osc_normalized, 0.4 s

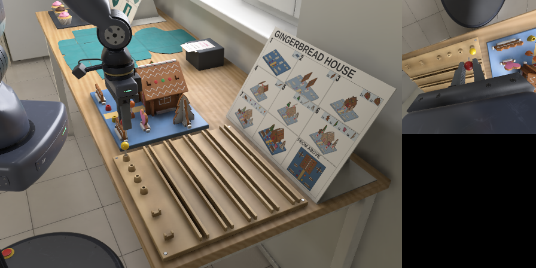R 342 70 121, 1 -3 -100, -51 86 -3, 19. Base. Camera 578 -692 620, -6 82 -57, 100 8 1

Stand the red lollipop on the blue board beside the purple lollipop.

[-0.260, 0.518, 0.006, 0.008, -0.001, -0.001, 0.70, 0.000, 0.000, 0.000]
